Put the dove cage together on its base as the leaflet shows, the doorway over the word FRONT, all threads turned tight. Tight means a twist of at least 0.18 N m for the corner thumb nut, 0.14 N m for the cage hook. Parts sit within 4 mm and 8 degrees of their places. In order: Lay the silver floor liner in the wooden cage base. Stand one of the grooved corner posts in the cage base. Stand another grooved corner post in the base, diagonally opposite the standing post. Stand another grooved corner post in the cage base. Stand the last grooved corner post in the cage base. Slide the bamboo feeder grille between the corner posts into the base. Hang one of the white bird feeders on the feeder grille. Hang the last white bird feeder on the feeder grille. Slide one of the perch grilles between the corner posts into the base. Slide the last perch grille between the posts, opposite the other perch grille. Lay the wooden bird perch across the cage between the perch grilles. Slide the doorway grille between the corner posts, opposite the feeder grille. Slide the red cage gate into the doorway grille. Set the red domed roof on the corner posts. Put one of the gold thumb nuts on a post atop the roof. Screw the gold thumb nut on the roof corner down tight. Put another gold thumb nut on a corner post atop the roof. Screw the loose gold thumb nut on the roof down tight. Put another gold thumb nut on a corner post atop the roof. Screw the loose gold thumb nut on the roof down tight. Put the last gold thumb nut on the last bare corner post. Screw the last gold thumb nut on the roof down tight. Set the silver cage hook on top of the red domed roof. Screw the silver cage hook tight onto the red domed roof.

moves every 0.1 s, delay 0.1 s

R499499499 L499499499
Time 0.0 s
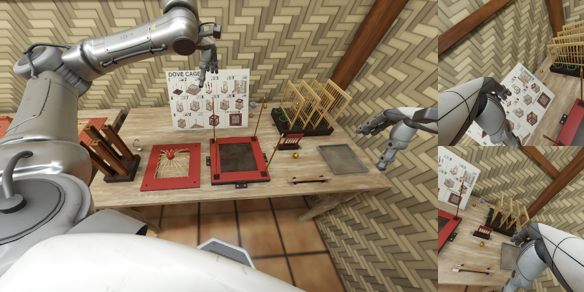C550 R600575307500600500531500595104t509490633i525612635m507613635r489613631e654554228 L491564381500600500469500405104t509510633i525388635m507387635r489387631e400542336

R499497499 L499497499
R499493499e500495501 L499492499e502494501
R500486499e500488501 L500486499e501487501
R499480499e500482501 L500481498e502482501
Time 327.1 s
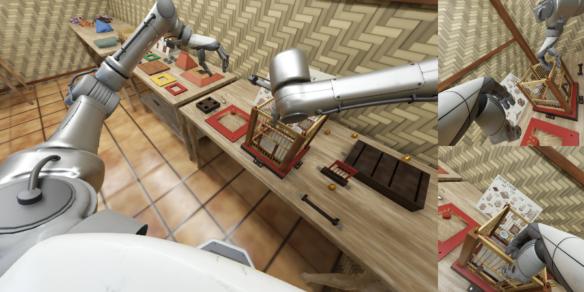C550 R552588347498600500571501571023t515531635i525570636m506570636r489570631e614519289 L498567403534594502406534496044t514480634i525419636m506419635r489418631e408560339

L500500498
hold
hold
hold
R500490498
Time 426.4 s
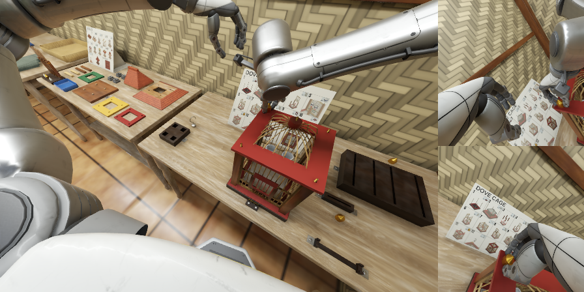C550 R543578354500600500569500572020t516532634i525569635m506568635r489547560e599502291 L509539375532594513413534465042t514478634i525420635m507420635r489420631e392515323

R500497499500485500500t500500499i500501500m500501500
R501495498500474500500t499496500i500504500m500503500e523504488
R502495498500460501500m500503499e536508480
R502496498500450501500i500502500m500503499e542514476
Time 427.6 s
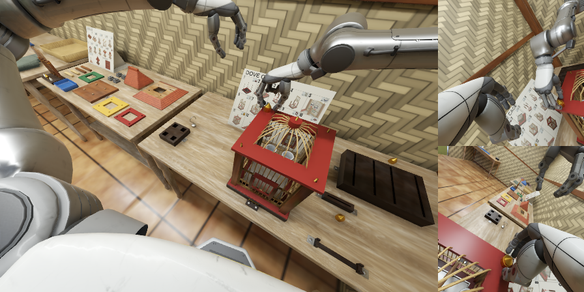C550 R544576354501600501415501553030t515527634i525573635m506573635r489544570e625513277 L509539375532594513413534465042t514478634i525420635m507420635r489420631e392515324

R500501499499449501500
R499502499499449501500
R499503498498456500500
R499503498498467500500e471512524
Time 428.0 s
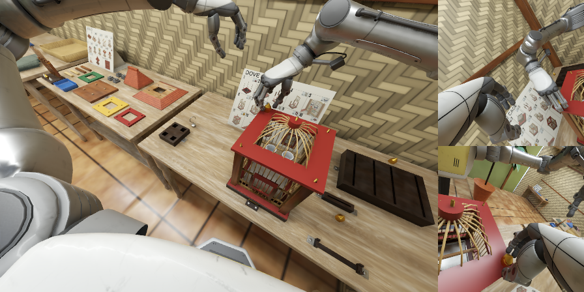C550 R544577354499600501402500483030t515527634i525574635m506573636r489543571e619529288 L509539375531594513413534465042t514478634i525420635m507420635r489420631e392515323

R499502498499483500500
hold
R501499497
hold
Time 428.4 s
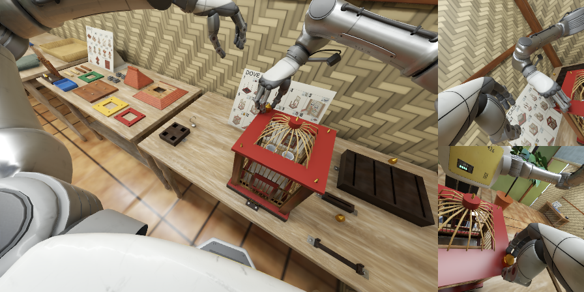C550 R543578354499600500408500462030t515527634i525574635m506573636r489543571e612532294 L509539375532594513413534465042t514478634i525420635m507420635r489420631e392515323

Rt501504500i500498500m500497500
R500499499500501499500t501506500i500495500m500495500
R500499499500503500500i500492500m500495500
R500499498500505500500t501505500i500496500m500495500
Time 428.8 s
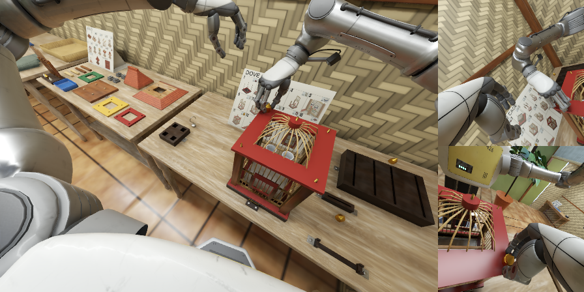C550 R543578354500600500407500463022t515532634i525570635m506570636r489543571e612532294 L509539375532594513413534465042t514478634i525420635m507420635r489420631e392515323

R501499498500508500500t500503499i500499500m500499499
R501499498500514500500t501514496i499496498m500495497r500500498
R501500498500524500500t502522493i499491497m500491496r500500497
R501499498501539500500t502522492i499490496m500491496r500500497e525485476
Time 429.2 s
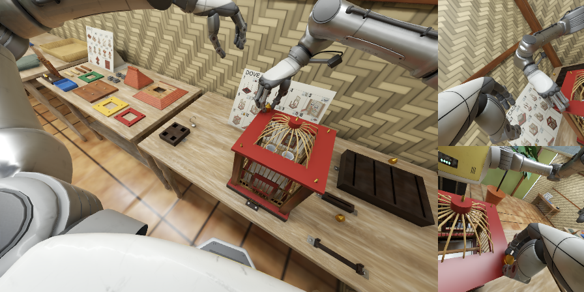C550 R543578354500600499402500480018t516534634i525569635m506567634r489544570e615531292 L509539375532594513413534465042t514478634i525420635m507420635r489420631e392515323

R501499497501548500500t502525490i498488496m500490496r500500497
R501499497501549501500t503528488i497486495m499489495r500500497e518468472
R500499497501547501500t503529488i497485495m499487495r500500497
R499498497501544501500t503529488r500501497
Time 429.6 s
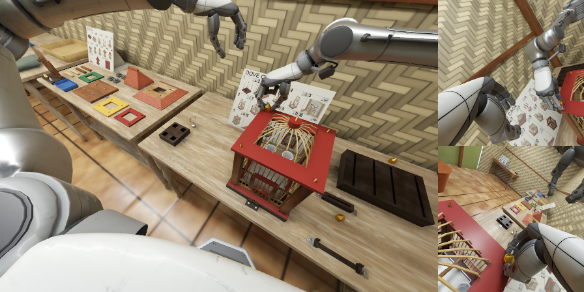C550 R544578354501600499412501547016t516536633i526569635m506566634r489544566e624521281 L509539375532594513413534465042t514478634i525420635m507420635r489420631e392515323

R499499497501543500500t503528488m500488495r500501497e499484493
R499499498501545500500t502527489r500501497
R498499498501548500500t502526489i498486495m500489495r500501497
R498499498501551500500t502525490
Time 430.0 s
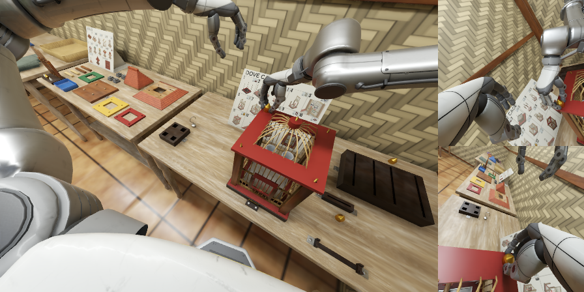C550 R544578354500600499461501592015t516536634i526569635m506566635r489545562e625512276 L509539375531594513413534465042t514478634i525420635m507420635r489420631e392515323

R498499499500553500500t502525490m500490495r500501499
R498498499500554500500t502524491i497487496r500501499e460487527
R498498500500551499500t502524491
R498498500500544498500t502524491m501490496
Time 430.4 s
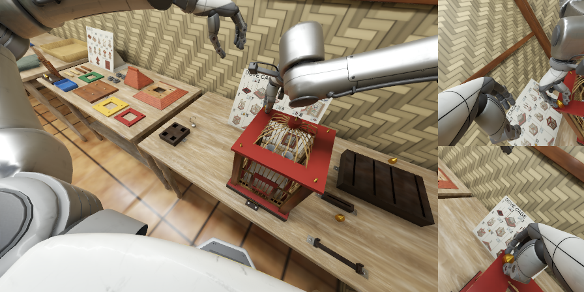C550 R543578354498600500538501592015t516536634i526569635m506566634r489546560e614509285 L509539375531594513413534465042t514478634i525420635m507420635r489420631e392515324

R499498500500533498500t502525490m501491496
R499498499500518499500t501525490
Rt501524491
Rt501524491
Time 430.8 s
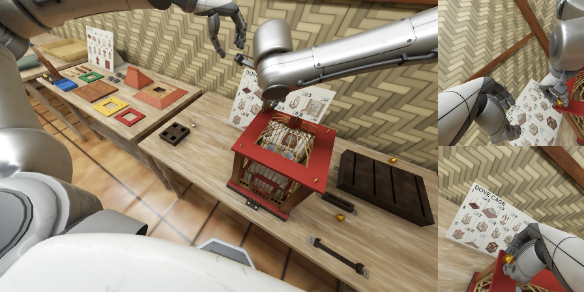C550 R543578353500600500571500570016t516536634i526569635m507566635r489546560e601506292 L509539375532594513413534465042t514478634i525420635m507420635r489420631e392515323

Rt501524491
Rt501516495i498491498m500493498
R499498500500499500500t500504499i500498499m500498499
R500498500500498500500t500499500i500501500m500501500
R500499500501496500500
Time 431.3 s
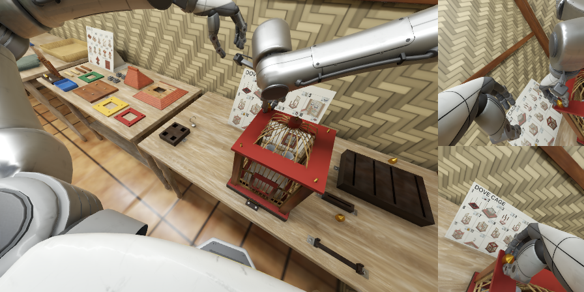C550 R543578354500600500571500571017t516535634i526569635m507567635r489546560e601506292 L509539375532594513413534465042t514478634i525420635m507420635r489420631e392515323

R499498499501492500500t500500499i500501500m500501500
R500497499500486500500t500500499i500501500m500501500e510500494
R501495499500477500500t500497500i500504500m500503500
R501494499500463500500t499494500i500504500m500504499r500498504
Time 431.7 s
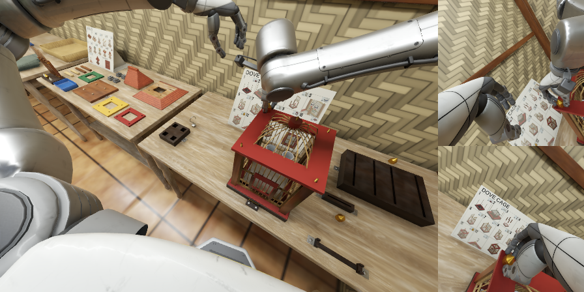C550 R543578354500600500561500579021t516533633i526571635m506569635r489546560e604506290 L509539375532594513413534465042t514478634i525420635m507420635r489420631e392515323

R502496498500452501500m500505499r500497507e541513476
R503498497500448501500t500497500i499500500m500503500r500497507e541515474
R503499498500447501500t500500501i500499500m500501501r500499506
R502499499500449501500r500500504
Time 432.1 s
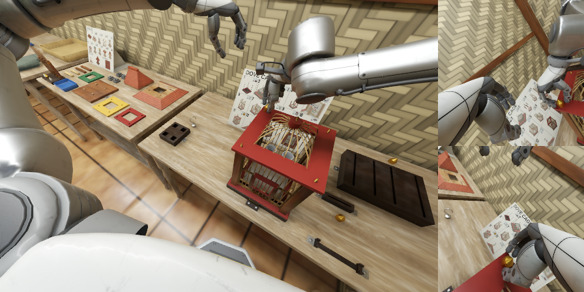C550 R543576354501600499501501600031t515527633i526574635m506574634r489543566e618510281 L509539375532594513413534465042t514478634i525420635m507420635r489420631e392515324

R501498500500452501500r500501503
R501499499500455502500
R501499500500457502500r500500501
R501499500500456501500
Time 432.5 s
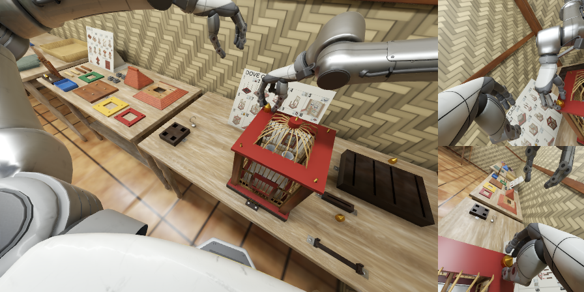C550 R543576354501600500434501575030t515528634i526573635m506574635r489544571e625513276 L509539375532594513413534465042t514478634i525420635m507420635r489420631e392515323

R500499499500454501500
R500500499499451501500
R500502499499450500500e473529534
R499503498498454500500
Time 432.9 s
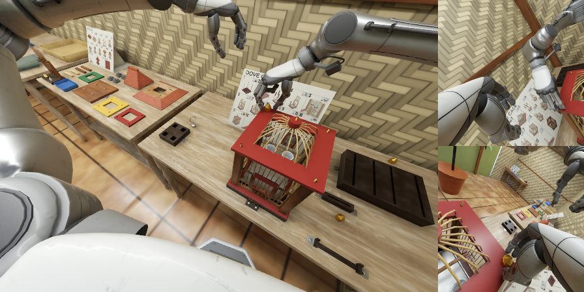C550 R544576354500600501401500515030t515528635i526573635m506574635r489543571e623525284 L509539375531594513413534465042t514478634i525420635m507420635r489420631e392515323

R498503498498463500500
R499502498499479500500
hold
hold
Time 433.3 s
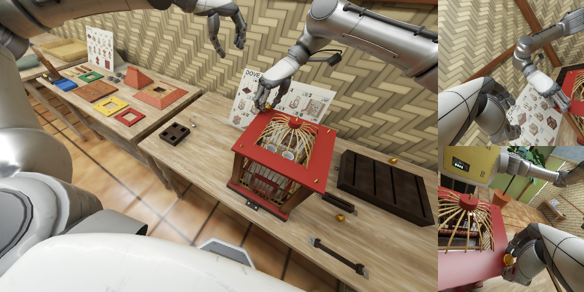C550 R543578354499600501407500463030t515528635i526573635m506574635r489543571e613532294 L509539375532594513413534465042t514478634i525420635m507420635r489420631e392515323

hold
Rt500503500i500499500m500498500
R500500499500502500500t501506500i500496500m500495500
R500500498500504500500i500492500
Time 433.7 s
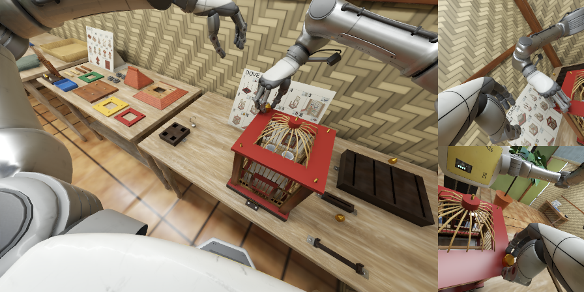C550 R543578354500600500407500463029t515529635i526573635m506574635r489543571e612532294 L509539375532594513413534465042t514478634i525420635m507420635r489420631e392515323

R501499498500506500500t501505500i500496500m500495500
R501499498500512500500t500500499i500495500m500495500e507495494
R501499498500521500500i499500500m500498500
R501499498500534500500t501513496i499494498m500495497r500500499
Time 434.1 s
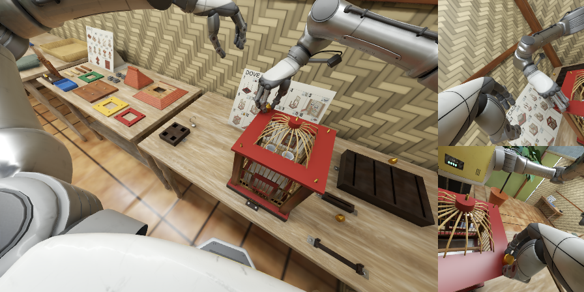C550 R543578354500600500404500473020t515532635i526568636m506568636r489543571e615531292 L509539375532594513413534465042t514478634i525420635m507420635r489420631e392515323

R501499498501546500500t503525492i498489496m500490495r500500497e525477472
R501498498501550501500t504533487i497484494m500487493
R501498498501548501500t503531487i497483494r500500497
R500498498501545501500t503530488r500500497
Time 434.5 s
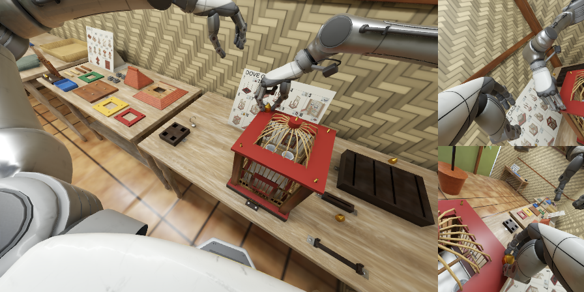C550 R543578354501600499406501534016t516535634i526567635m507566635r489543569e624521282 L509539375532594513413534465042t514478634i525420635m507420635r489420631e392515323

R499498497501543500500t503528489i497484494m499487494r500500497
R499498497501544500500t503527490m499488495r500500497e499498500
R499498498501548500500t502526490i496486495r500501497
R499498498501551500500t502524491m500489495r500501497
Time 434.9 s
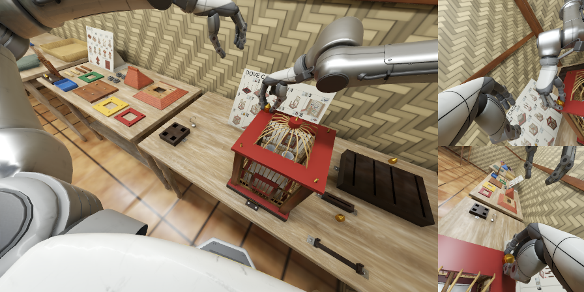C550 R544578354501600499448502585015t516536634i527567635m506567635r489543565e625513276 L509539375532594513413534465042t514478634i525420635m507420635r489420631e392515323

R498498499501553500500t502523492i497487496m500490496r500501497
R498498499501553500500t502522492r500501498e463488526
R499498499501552499500t502522492m500491496
R499498499500546498500t501521492r500502499
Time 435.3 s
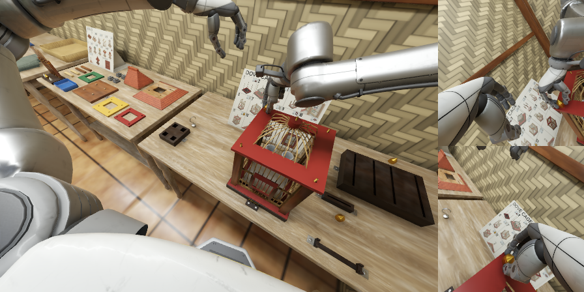C550 R543578354499600499523501597016t516535634i527567635m506567635r489545561e615510285 L509539375531594513413534465042t514478634i525420635m507420635r489420631e392515323

R499498500500538498500t501521493i497488496
R499498499500523499500t501521493e476494512
R500498499t501521493m500492497
Rt501521493
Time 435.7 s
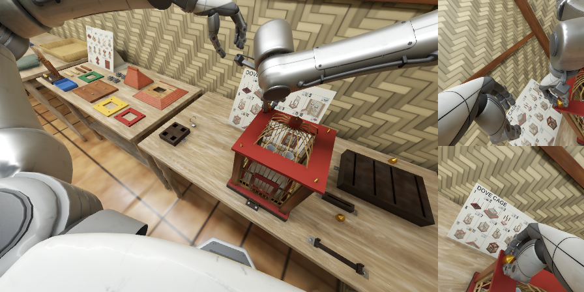C550 R543578354500600500570500571016t516535634i526567636m506567635r489547560e602507292 L509539375532594513413534465042t514478634i525420635m507420635r489420631e392515323

Rt501518494i498489496m500493497
Rt500514496i498491497m500495498
Rt500514496
Rt500508498i499495499m500497499
Rt500501500i500499500m500499500
R500498499501498500500t500500499i500501500m500501500
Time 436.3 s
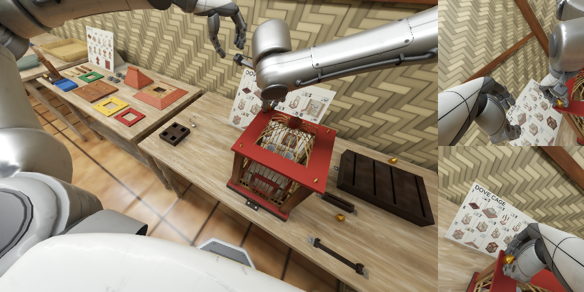C550 R543578354500600500571500571017t516534634i526568636m506567635r489547560e601506292 L509539375532594513413534465042t514478634i525420635m507420635r489420631e392515323

R500498499501495500500
R500498499500491500500t500500499i500501500m500501500
R501497498500485500500t500499500i500501500
R501496498500475500500t499496500i500504500m500504499
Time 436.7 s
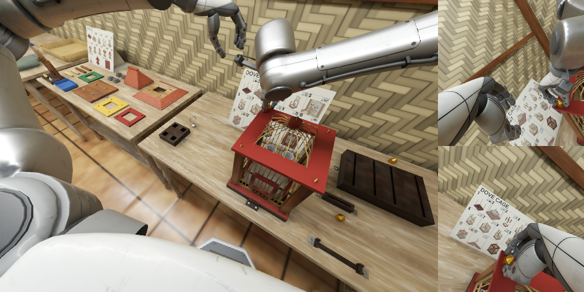C550 R543577354500600500563500578021t516533634i526569636m506570636r489547560e603506291 L509539375532594513413534465042t514478634i525420635m507420635r489420631e392515323

R502496498500461501500t499495501i500505500m501505499r500498505e534509481
R502496498500451501500t499496500m501505499r500499506e541513475
R502497498500447501500i499501500m501501500r500499506e539516475
R502499498500447501500r500499505
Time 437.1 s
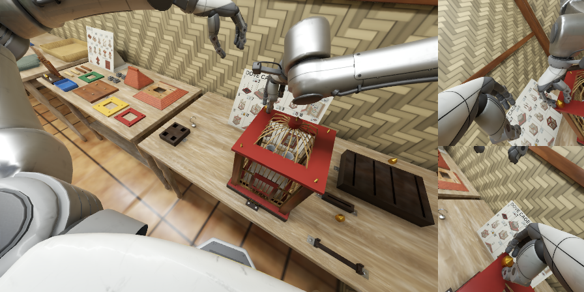C550 R543576354501600499507501600030t515528634i526574636m507575635r489545566e616509284 L509539375532594513413534465042t514478634i525420635m507420635r489420631e392515324

R502499499500448501500r500498504
R502499500500451502500r500499503
R501499500500455502500
R501499500500457501500r500500501
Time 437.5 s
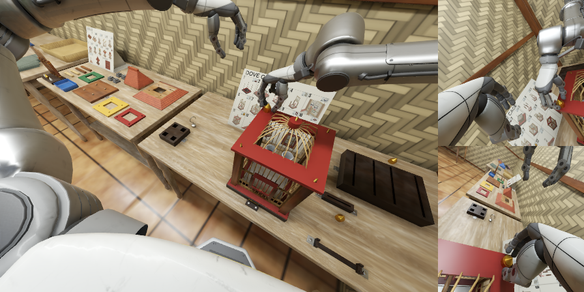C550 R544576354501600500436501577030t515528634i525573636m507574635r489544570e625514277 L509540375532594513413534465042t514478634i525420635m507420635r489420631e392515323

R500499499500456501500
R500499499499454501500
R500500499499451501500
R499502499499451501500e471529535
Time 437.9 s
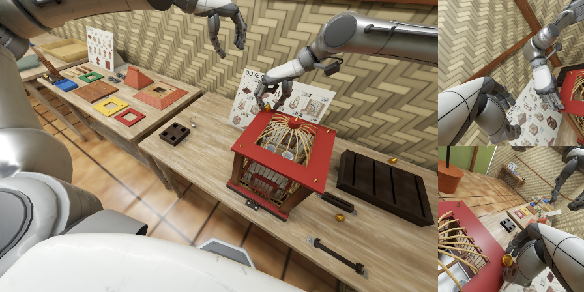C550 R544576354501600501402501520030t515528634i525573636m507574635r489544571e624523282 L509539375531594513413534465042t514478634i525420635m507420635r489420631e392515323

R498504498498456500500
R498503498498468500500
R499502498499484500500
hold
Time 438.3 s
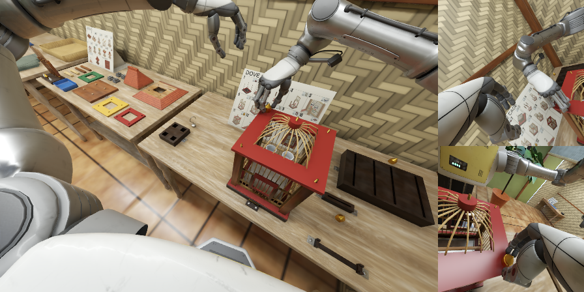C550 R543578354499600500406499465030t515528634i525573636m507574635r489544571e614533293 L509540375532594513413534465042t514478634i525420635m507420635r489420631e392515323

hold
hold
Rt500502501i500496500m500498501
R500499498500502500500t501505501i500494500m500495501
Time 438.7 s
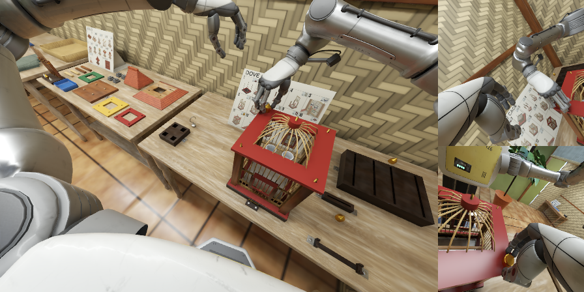C550 R543578354500600500407500464030t515528634i525573636m507574635r489544571e613533294 L509539375532594513413534465042t514478634i525420635m507420635r489420631e392515323

R501499498500504500500t501508500i500494500m500495500
R501499498500506500500t501506500i500494500m500494500e502496498
R501499498500512500500t500502499i500498499m500499499
R501499498500520500500t501513496i499493497m499494497r500500499
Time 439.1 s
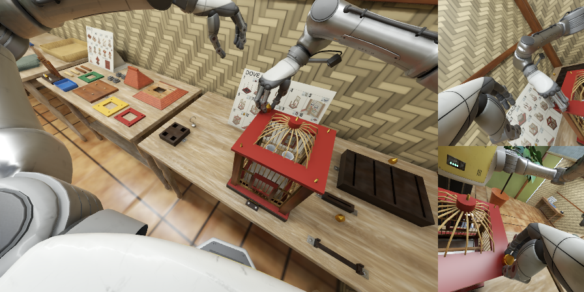C550 R543578354500600500404500471020t515532635i526568636m507568636r489544571e614532293 L509539375532594513413534465042t514478634i525420635m507420635r489420631e392515323

R501499498500534500500t502524492i498489496m499490495r500500497
R501499498501546500500t503529489i498486495m499487494e525479473
R501498498501549500500t503530488i497485495m500487495r500500497
R501498498501548501500t503528489r500500497e511464475
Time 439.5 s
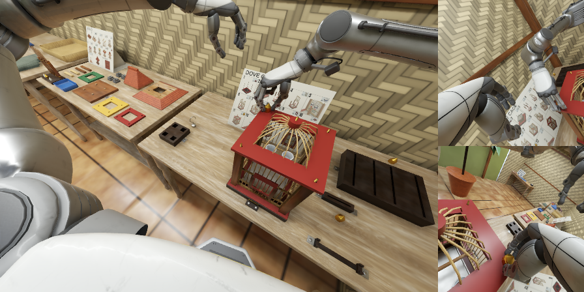C550 R543578354501600499403501526016t516535634i526567635m506567634r489544568e622526285 L509539375532594513413534465042t514478634i525420635m507420635r489420631e392515323

R500498498501545501500t502527490r500500497
R500498498501543501500t502526490m499488495r500501497
R499499498501543500500t502524491i498486495m499489495r500501497
R499499497501545500500t502522492i498488496m499490496r500501497
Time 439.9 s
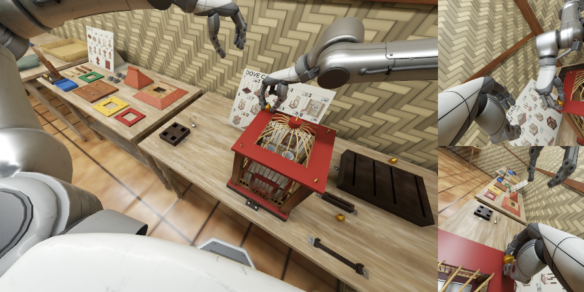C550 R544578354500600499441501581016t516535634i526567635m506567635r489544564e625512276 L509539375532594513413534465042t514478634i525420635m507420635r489420631e392515323

R499499498501548500500t501521492m500491496r500501497
R499498498501552499500t501520493
R498498499501553499500t501520493r500501498
R498498499500552499500t501520493r500501499e457486527
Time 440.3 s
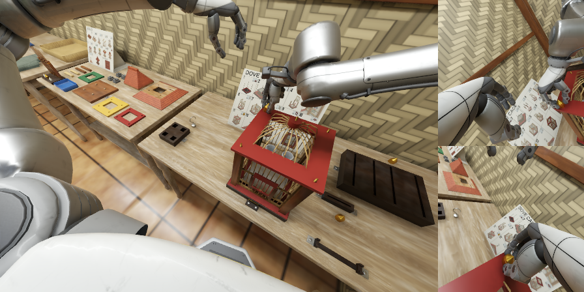C550 R543578354499600500511500599016t516535634i526567635m506567635r489546561e619509281 L509539375531594513413534465042t514478634i525420635m507420635r489420631e392515323

R499498499500546499500t501520493
R499498499500538498500t501520493
R500498499500524498500t501520493
R500498499500510499500t501520493
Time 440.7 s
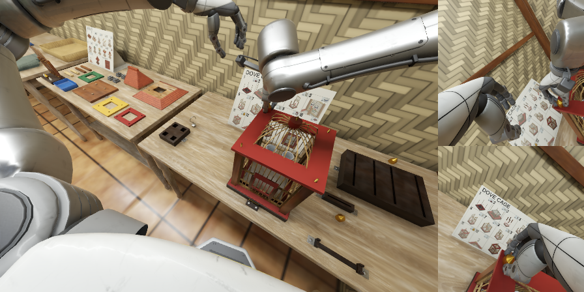C550 R543578354499600500567500574016t516535634i526566635m506568635r489546560e603505290 L509539375532594513413534465042t514478634i525420635m507420635r489420631e392515323

R501498498t501520493m500489496
Rt501520493
Rt500517494i497490496m500491496
Rt500507498i499496499m500496499
Rt500499500i500501500m499500500
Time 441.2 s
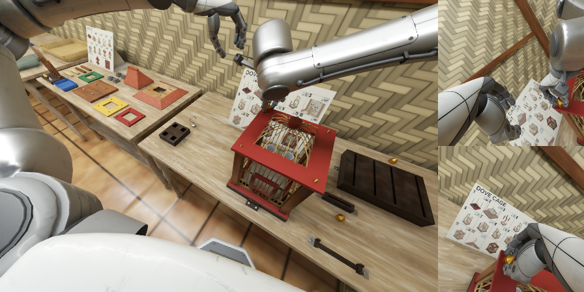C550 R543578354500600500570500572016t516534634i526566635m507568635r489546560e601504291 L509539375532594513413534465042t514478634i525420635m507420635r489420631e392515323

Rm500501500
Ri500501500
Rt500499500m500501500
Rt500498500i500502500m500502500
Rt499494499i499507499m500506499r500499502
Rt499494500i499508499m500506499r500499506
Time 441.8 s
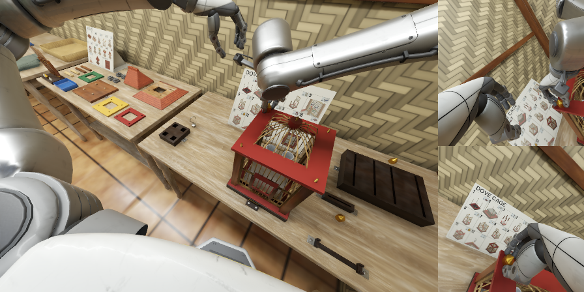C550 R543578354500600500570500571023t515532634i527570636m506571636r489546560e601504291 L509539375532594513413534465042t514478634i525420635m507420635r489420631e392515323

Ri499505500m500503500r500499506
Rr500499506
Rr500499505
Ri500499500r500499504
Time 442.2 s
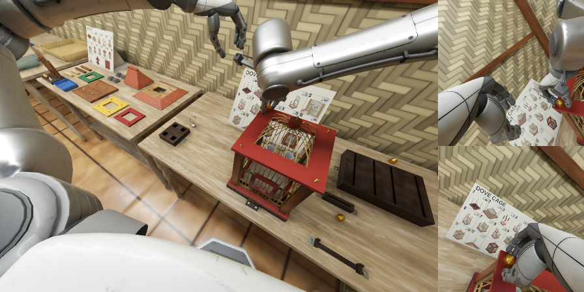C550 R543578354500600500570500571033t515526634i526576635m507575635r489545568e601504291 L509539375532594513413534465042t514478634i525420635m507420635r489420631e392515323

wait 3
Rr500500501
hold
hold
R501499499500499500500
R501499499500498500500t500504499i500498499m500498499r500500499
